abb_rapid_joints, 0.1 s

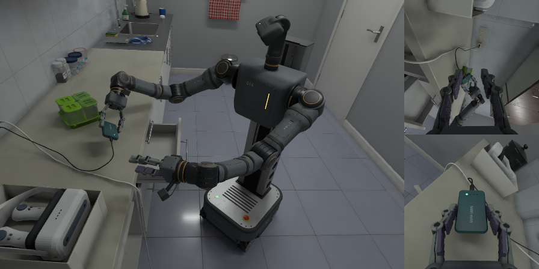R joints 37 45 82 84 -75 97, 658 -346 952, 65 59 -48, 74 -35 58, 61. L joints 55 -8 58 63 -70 42, 729 -56 987, 39 -90 -18, 26 -8 96, 40. Torso joints 550. Camera 1022 441 1537, -61 -51 -60, -67 74 6
T_ROB_R: MoveAbsJ [36.8,44.5,81.8,83.6,-75.3,96.9], vmax, fine, tool0;
T_ROB_R: g_MoveTo 60.9;
T_ROB_L: MoveAbsJ [55.4,-7.6,58.2,63.4,-69.6,42.0], vmax, fine, tool0;
T_ROB_L: g_MoveTo 40.3;
Set_torso [549.6];

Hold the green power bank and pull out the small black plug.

T_ROB_R: MoveAbsJ [39.4,40.5,83.8,79.9,-75.0,86.8], vmax, fine, tool0;
T_ROB_R: g_MoveTo 51.7;
T_ROB_L: MoveAbsJ [56.9,-12.4,55.6,61.7,-69.8,48.7], vmax, fine, tool0;
